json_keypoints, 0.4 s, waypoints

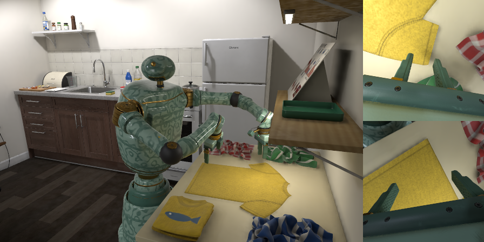R 394 67 862, -22 31 -92, 4 95 31, 110. L 581 275 828, 0 0 -100, -73 69 0, 42. Base. Camera 998 -1035 1392, -56 78 -27, 81 58 -2
{"right": {"points": [419.8, 29.7, 972.5, 391.3, 5.5, 841.2, 396.3, 128.9, 881.8]}, "left": {"points": [580.5, 273.9, 947.6, 558.2, 295.8, 827.7, 603.3, 253.2, 827.5]}, "base": [0.0, 0.0, 0.000]}

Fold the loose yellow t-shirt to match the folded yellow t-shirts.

{"right": {"points": [346.5, 119.6, 970.0, 362.3, 56.8, 849.8, 328.8, 182.4, 850.1]}, "left": {"points": [580.2, 273.9, 947.7, 558.0, 295.6, 827.8, 603.1, 253.1, 827.7]}, "base": [-0.1, 0.1, 0.000]}
